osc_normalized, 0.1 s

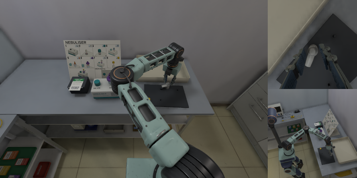R 618 -104 74, 16 -12 -98, -59 -81 0, 38. Head 1 49. Camera -1 137 689, 66 1 -75, 2 -100 0

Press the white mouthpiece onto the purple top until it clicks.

[0.000, 0.000, 0.000, 0.000, 0.000, 0.000, 0.44, 0.000, 0.000]
